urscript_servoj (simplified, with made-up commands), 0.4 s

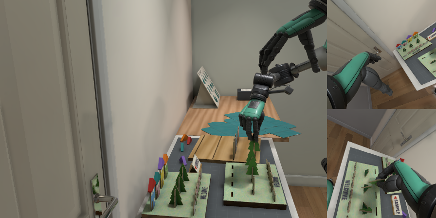R joints 62 28 -76 108 57 -60 14, 399 82 205, 1 2 -100, 45 89 2, 0, tips 14 39 125, 25 52 126, 7 54 125, -11 42 56, -22 42 51. L joints -4 79 51 116 86 -102 18, 348 430 506, 0 0 -100, -100 -1 0, 96, tips 15 12 123, 21 -106 124, 4 -106 125, -13 -107 122, -28 -104 102. Torso joints 386. Base. Camera 485 1252 621, 20 -95 -25, -98 -20 -4
right: servoj([1.0903, 0.4821, -1.3266, 1.8866, 1.0009, -1.0537, 0.2506])
right: rq_move(255)
right: set_thumb([0.014, 0.039, 0.125])
right: set_index([0.025, 0.052, 0.126])
right: set_middle([0.007, 0.054, 0.125])
right: set_ring([-0.011, 0.042, 0.056])
right: set_little([-0.022, 0.042, 0.051])
left: servoj([-0.0613, 1.3872, 0.8961, 2.0164, 1.5077, -1.7766, 0.3091])
left: rq_move(0)
left: set_thumb([0.015, 0.012, 0.123])
left: set_index([0.021, -0.106, 0.124])
left: set_middle([0.004, -0.106, 0.125])
left: set_ring([-0.013, -0.107, 0.122])
left: set_little([-0.028, -0.104, 0.102])
set_torso([0.386])
set_base([0.000, 0.000, 0.0000])

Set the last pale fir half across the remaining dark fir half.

right: servoj([1.0963, 0.2258, -1.3659, 1.5270, 1.2530, -0.9649, -0.2614])
right: set_thumb([0.017, 0.054, 0.119])
right: set_index([0.022, 0.044, 0.123])
right: set_middle([0.006, 0.049, 0.122])
right: set_ring([-0.011, 0.043, 0.056])
left: servoj([-0.0610, 1.3871, 0.8964, 2.0176, 1.5088, -1.7771, 0.3106])
set_base([0.000, 0.000, 0.0003])
